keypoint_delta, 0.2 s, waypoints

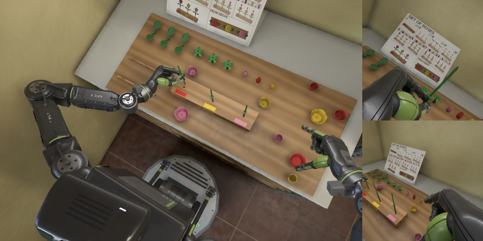R 246 740 76, -50 85 18, 21 -8 97, 72, tips 15 -12 123, 16 105 124, 6 44 74, -10 40 66, -22 39 60. L -118 872 365, 94 34 4, 3 1 -100, 0, tips 16 -38 124, 16 -54 126, 6 -44 69, -10 -41 62, -22 -40 56. Base. Camera 1017, -13 97 22, 99 14 0

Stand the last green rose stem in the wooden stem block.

R500500500501500505500501496t500500500i500500500m500500500r500499500l501500500 L500500501500500499500500499t501496499i500504499m500500500r500500501l500500500 B500500500
